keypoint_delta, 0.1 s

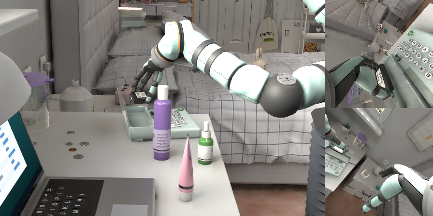R 168 101 1425, 0 100 0, -98 0 20, 81, tips 13 -10 103, 18 89 104, 3 90 105. L -45 339 1199, -36 93 -13, 38 2 -92, 67, tips 13 0 105, 17 -78 106, 3 -81 105. Camera 1166, 1 30 95, 100 -2 0

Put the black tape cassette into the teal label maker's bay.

R500500500500500499500500499 L498522505495500515506500488t500483501i500510501m500508500
